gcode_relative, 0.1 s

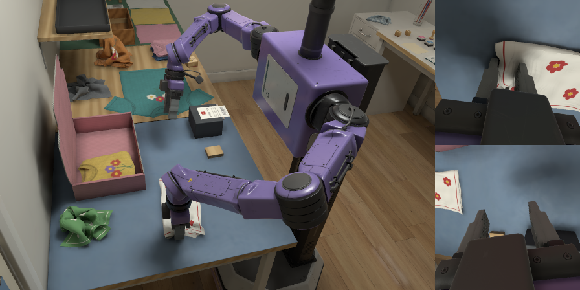R 411 -221 138, 20 29 -94, 4 -96 -29, 61. L 476 190 13, -1 -3 -100, -14 -99 3, 28. Base. Camera 631 826 896, -28 -71 -64, -95 31 7

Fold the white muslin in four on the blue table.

T2 G91 G1 X-0.3 Y-1.4 Z-0.4 A0.0 B0.0 C0.0 S24.0
